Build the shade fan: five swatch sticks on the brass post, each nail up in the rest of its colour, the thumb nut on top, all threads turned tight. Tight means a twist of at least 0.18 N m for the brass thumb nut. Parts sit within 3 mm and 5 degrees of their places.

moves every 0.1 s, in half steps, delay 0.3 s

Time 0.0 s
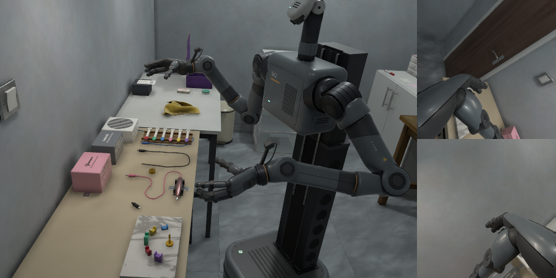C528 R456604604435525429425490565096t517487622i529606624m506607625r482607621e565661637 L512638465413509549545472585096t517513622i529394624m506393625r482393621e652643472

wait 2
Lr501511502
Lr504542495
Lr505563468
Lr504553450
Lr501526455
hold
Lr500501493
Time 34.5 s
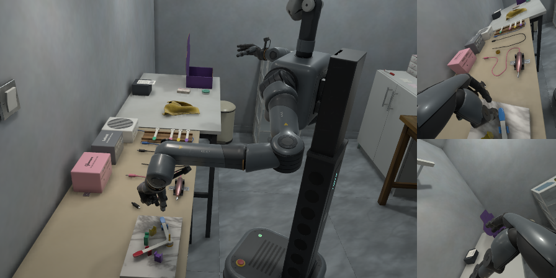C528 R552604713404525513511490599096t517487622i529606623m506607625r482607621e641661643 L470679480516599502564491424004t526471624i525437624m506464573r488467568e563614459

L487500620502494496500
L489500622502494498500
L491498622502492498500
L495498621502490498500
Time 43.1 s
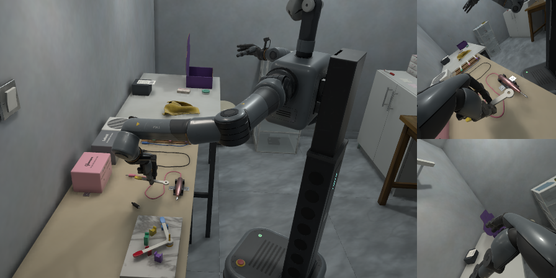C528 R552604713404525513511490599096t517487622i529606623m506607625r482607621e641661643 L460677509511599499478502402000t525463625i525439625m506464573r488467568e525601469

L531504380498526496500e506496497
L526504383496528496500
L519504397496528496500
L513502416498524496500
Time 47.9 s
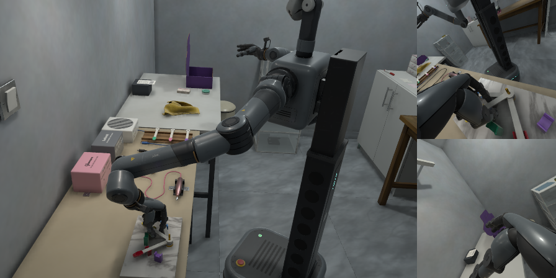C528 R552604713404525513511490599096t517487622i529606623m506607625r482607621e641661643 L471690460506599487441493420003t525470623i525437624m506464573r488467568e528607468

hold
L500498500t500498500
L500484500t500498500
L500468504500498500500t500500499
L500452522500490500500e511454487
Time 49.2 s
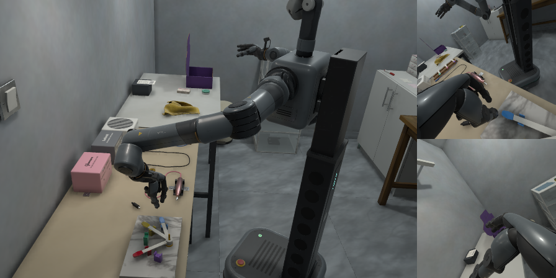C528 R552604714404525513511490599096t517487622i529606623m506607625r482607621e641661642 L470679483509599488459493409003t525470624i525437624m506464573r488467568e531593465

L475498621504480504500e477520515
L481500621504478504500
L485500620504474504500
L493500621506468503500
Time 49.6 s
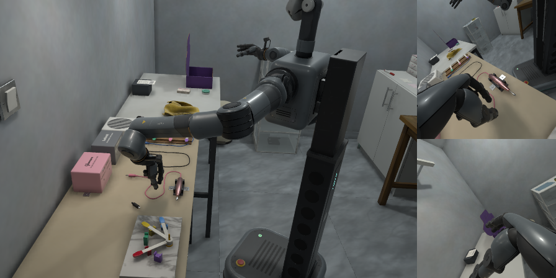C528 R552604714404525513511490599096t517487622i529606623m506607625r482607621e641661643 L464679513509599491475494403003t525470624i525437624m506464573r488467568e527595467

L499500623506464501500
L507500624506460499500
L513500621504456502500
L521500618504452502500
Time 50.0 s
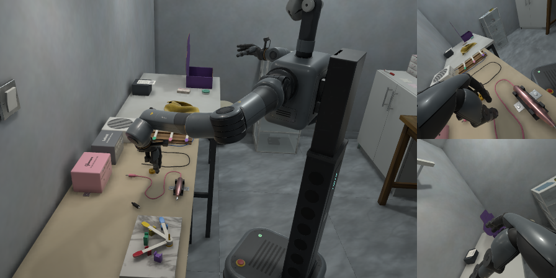C528 R552604713404525513511490599096t517487622i529606623m506607625r482607621e641661643 L462679535509599495493496400003t525470624i525437624m506464573r488467568e523600470

L529498620506448499500
L533498619506448499500
L535500615504448500500
L537500615504444500500
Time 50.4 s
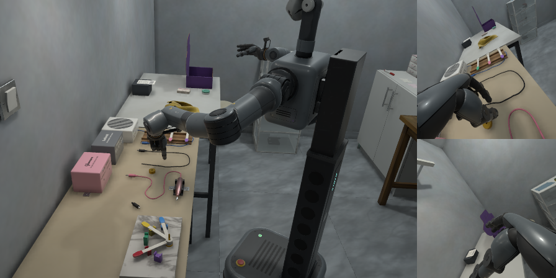C528 R552604714404525513511490599096t517487622i529606623m506607625r482607621e641661643 L465679564511599501529498404003t525470624i525437624m506464573r488467568e519603473

L539498617504440500500
L539498619502440500500
L537498621502442502500
L537498621500444502500
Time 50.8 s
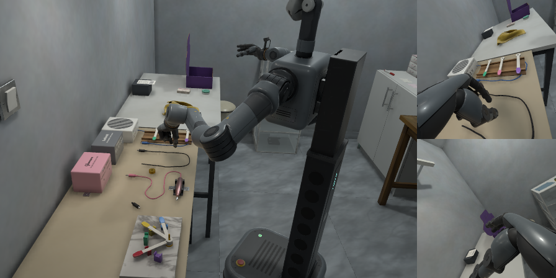C528 R552604713404525513511490599096t517487622i529606623m506607625r482607621e641661643 L473679588511599508564499423003t525470624i525437624m506464573r488467568e517620481

L537500621500444500500
L535506619500444502500
L530514613500448502500
L524530590500460502500
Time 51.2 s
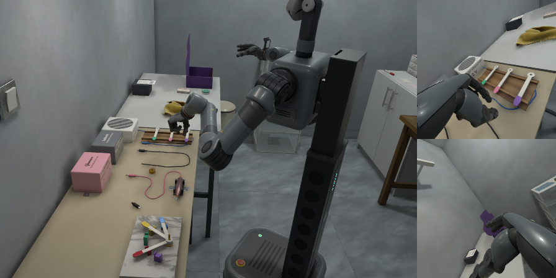C528 R552604713404525513511490599096t517487622i529606623m506607625r482607621e641661643 L480679610508599512588499453003t525470624i525437624m506464573r488467568e518644505

L515546563500470502500e517506581
L505546532500482502500
L501534512500492500500
L500520504500496500500
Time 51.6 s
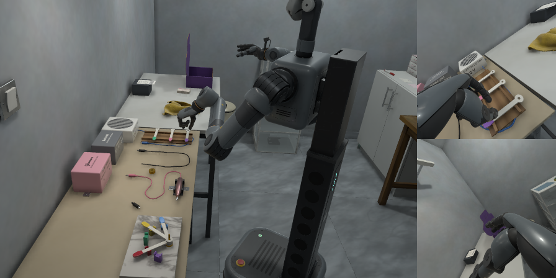C528 R552604714404525513511490599096t517487622i529606623m506607625r482607621e641661643 L487684635502599514600499490003t525470624i525437624m506464573r488467568e521653535

L500508502
L500502500
hold
hold
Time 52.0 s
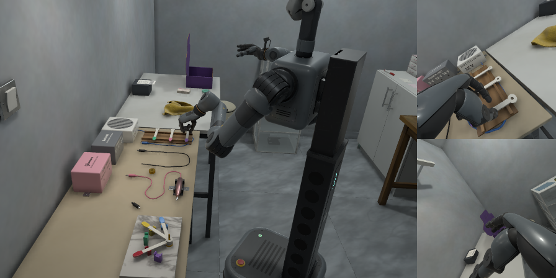C528 R552604713404525513511490599096t517487622i529606623m506607625r482607621e641661642 L487690638501599514600500497003t525470624i525437624m506464573r488467568e523653541

hold
L502508500500500502500
L502516502498500502500
L502520502
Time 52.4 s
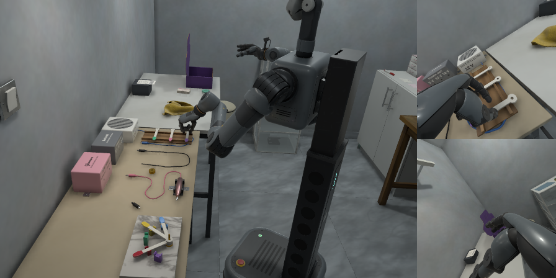C528 R552604713404525513511490599096t517487622i529606623m506607625r482607621e641661642 L487691638500599514600500497003t525470624i525437624m506464573r488467568e523653541

L500518500
L502514500
L502508500
L500504500
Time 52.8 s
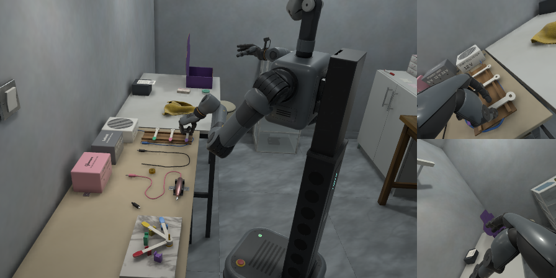C528 R552604714404525513511490599096t517487622i529606623m506607625r482607621e641661642 L487694639499599513600501497003t525470624i525437624m506464573r488467568e524653542

hold
L500500498500498500500
hold
hold
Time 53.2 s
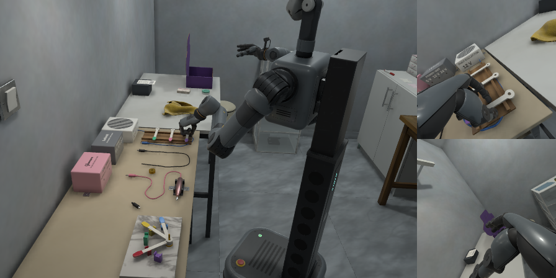C528 R552604714404525513511490599096t517487622i529606623m506607625r482607621e641661642 L487696639499599513600501497003t525470624i525437624m506464573r488467568e524654542

Lt500496500i500503500
Li500504499
Lt500495500i500505499
Lt500495500i500505499
Lt500494500i500505499
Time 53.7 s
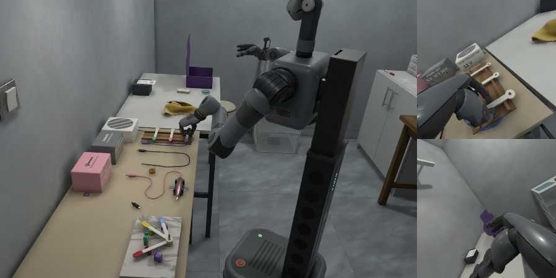C528 R552604714404525513511490599096t517487622i529606623m506607625r482607621e641661642 L487696638499599513600501498003t525470624i525438624m506464573r488467568e524654542

Lt499493499i500505498
Lt499491498
Lt500490498
hold
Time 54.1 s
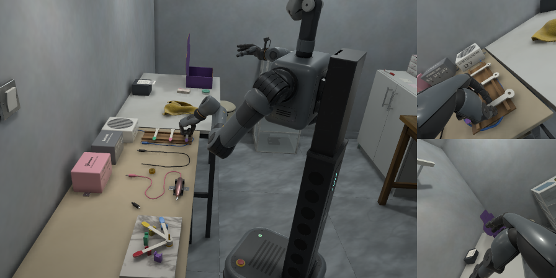C528 R552604714404525513511490599096t517487622i529606623m506607625r482607621e641661642 L487696638499599513600501498000t525466625i525441624m506464573r488467568e524654542

hold
hold
L498494500
L498488500
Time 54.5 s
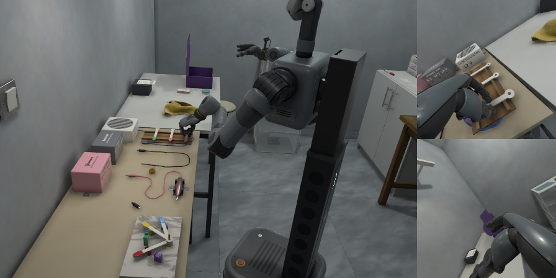C528 R552604714404525513511490599096t517487622i529606623m506607625r482607621e641661642 L487696638499599513600501498000t524464625i525440624m506464573r488467568e524654542

L500478500
L500472500
L500480500
hold
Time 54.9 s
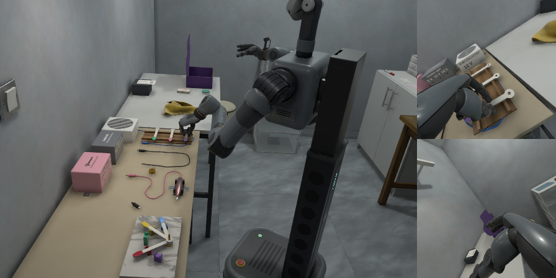C528 R552604714404525513511490599096t517487622i529606623m506607625r482607621e641661642 L487694638499599513600501498000t524463625i525439624m506464573r488467568e524654542

hold
L500484498
L499466492500502500500e489494493
L499450476e484494480
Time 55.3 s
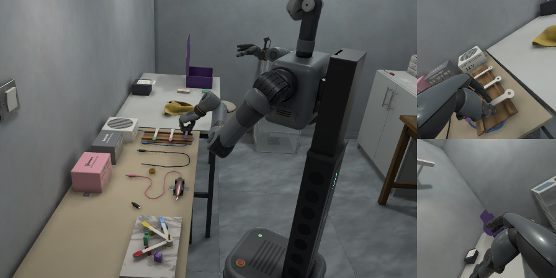C528 R552604714404525513511490599096t517487622i529606623m506607625r482607621e641661642 L487691638499599513600501498000t524463625i525439624m506464573r488467568e524653542

L495444454500504500500
L492454422498506500500
L487472395496506500500
L483488381496506498500
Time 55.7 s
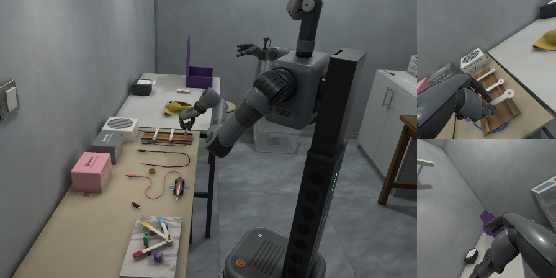C528 R552604714404525513511490599096t517487622i529606623m506607625r482607621e641661643 L487686637499599513600501497000t524463625i525439624m506464573r488467568e522653540

L481498379496506498500e511486382
L479502380496506498500e515474382
L479500382494506499500e522468385
L479500384494508499500e528460390
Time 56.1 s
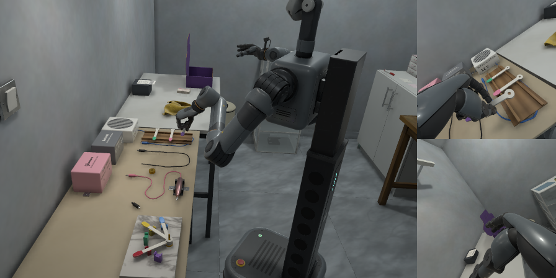C528 R552604714404525513511490599096t517487622i529606623m506607625r482607621e641661643 L484677616500599512600501493000t524463625i525439624m506464573r488467568e522653521

L477500384494508499500e533450392
L477500382494506497500
L479500382494506497500
L479500382496506498500
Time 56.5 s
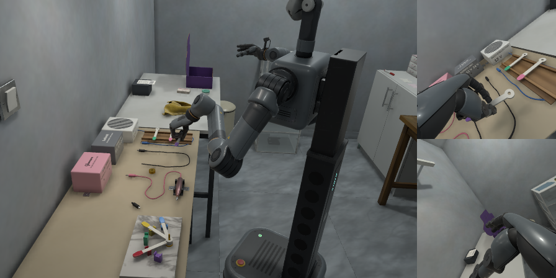C528 R552604714404525513511490599096t517487622i529606623m506607625r482607621e641661643 L480677590501600508599500488000t524463625i525439624m506464573r488467568e527646496

L481500379496506498500
L485500379496506498500
L487502379496506500500
L489502378498506500500
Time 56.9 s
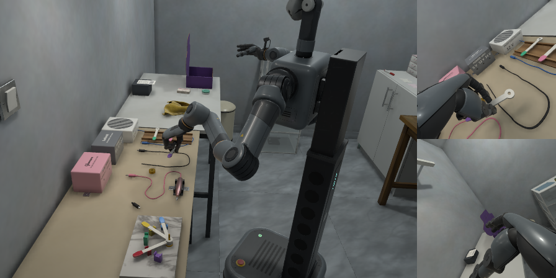C528 R552604714404525513511490599096t517487622i529606623m506607625r482607621e641661642 L475677564504600504598497483000t524463625i525439624m506464573r488467568e537632475

L493500378500506500500
L497500378500504500500
L499500377500504500500e574460482
L503500375502504500500e582494497
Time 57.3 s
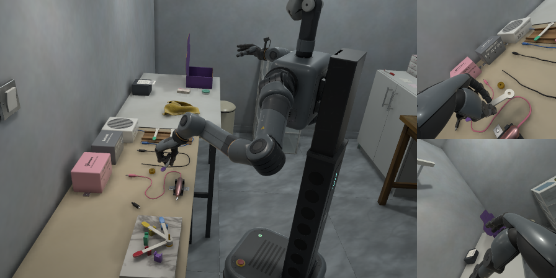C528 R552604713404525513511490599096t517487622i529606623m506607625r482607621e641661642 L473677538505600503597496477000t524463625i525439624m506464573r488467568e553618462

L507500377502504500500e586528513
L511500376504504500500e579546524
R500500500 L511500378504504500500e562558532
L511502378504504502500e544566537
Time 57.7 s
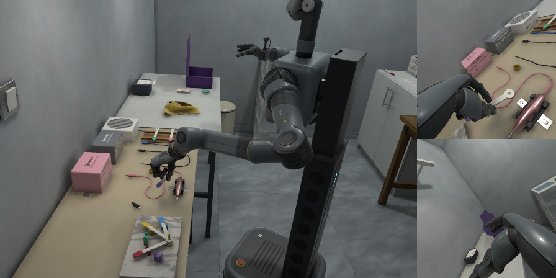C528 R552604714404525513511490599096t517487622i529606623m506607625r482607621e641661643 L473677512505600504596496474000t524463625i525439624m506464573r488467568e570610458

L513502380504506500500e524564538
L513502380506506499500e504536520
L511502380506506499500e490504499
L507500379502506500500e477492488
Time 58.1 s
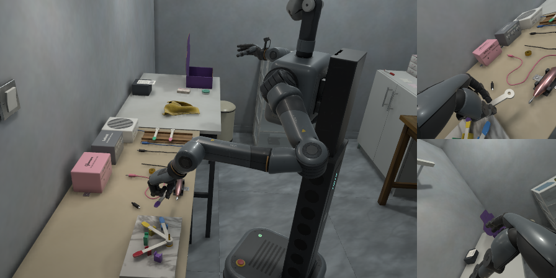C528 R552604714404525513511490599096t517487622i529606623m506607625r482607621e641661643 L475677485505600508596498471000t524463625i525439624m506464573r488467568e584622465

L505500381502506500500e466488486
L503500395e462490486
L499500416500504500500
L500500442
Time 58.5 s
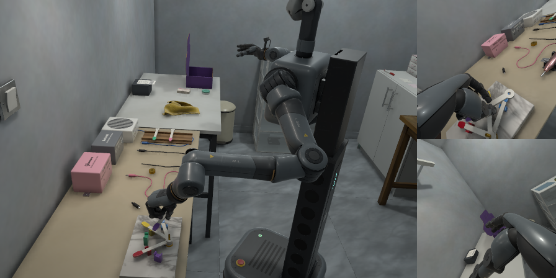C528 R552604713404525513511490599096t517487622i529606623m506607625r482607621e641661643 L478677459505599512594499467000t524463625i525439624m506464573r488467568e583626466

L498498464
L498498480
L499498490
hold
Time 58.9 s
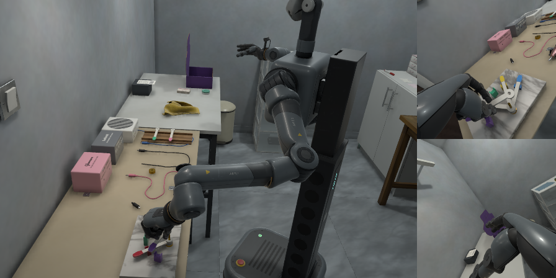C528 R552604713404525513511490599096t517487622i529606623m506607625r482607621e641661643 L478678440505599514593500464000t524463625i525439624m506464573r488467568e575625464

hold
hold
hold
L502516502493498491500
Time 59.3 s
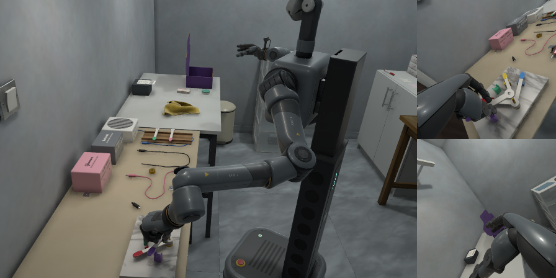C528 R552604713404525513511490599096t517487622i529606623m506607625r482607621e641661643 L478677437505599513593500464000t524463625i525439624m506464573r488467568e574624463

L502532504488498483500
L498530504491498487500
L494520505
L494514503
L496512502
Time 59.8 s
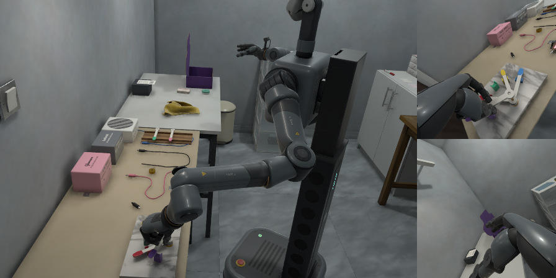C528 R552604713404525513511490599096t517487622i529606623m506607625r482607621e641661643 L478680438510599510594494465000t524463625i525439624m506464573r488467568e573623463

L500510500
L502508500
L502506500
hold
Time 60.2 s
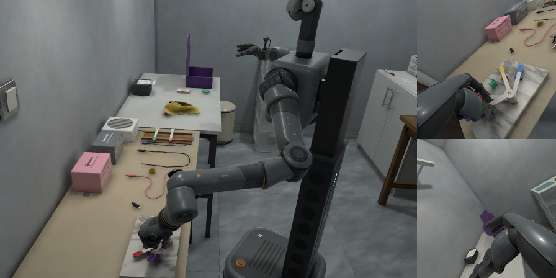C528 R552604714404525513511490599096t517487622i529606623m506607625r482607621e641661643 L477684438513599507593490466000t524463625i525439624m506464573r488467568e571624463

hold
hold
hold
L498506500
